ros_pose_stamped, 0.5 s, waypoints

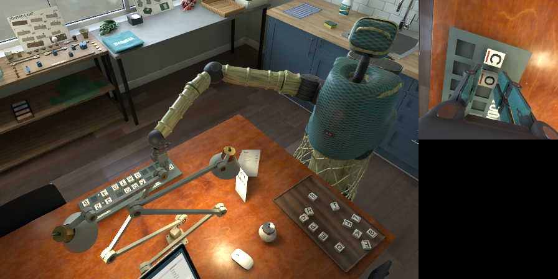R 837 -614 52, -1 0 -100, 19 98 0, 35. Base. Camera 1390 313 1301, -50 -50 -71, -68 73 -3
pose: {position: {x: 0.8367, y: -0.6139, z: 0.0523}, orientation: {x: -0.096, y: -0.995, z: 0.002, w: 0.003}}
gripper: {position: 0.0353}
base: {forward: 0.0000, left: 0.0000, turn_left: 0.000}

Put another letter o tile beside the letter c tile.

pose: {position: {x: 0.8364, y: -0.6139, z: 0.0400}, orientation: {x: -0.096, y: -0.995, z: 0.002, w: 0.003}}
gripper: {position: 0.0215}
base: {forward: -0.0001, left: 0.0000, turn_left: 0.000}
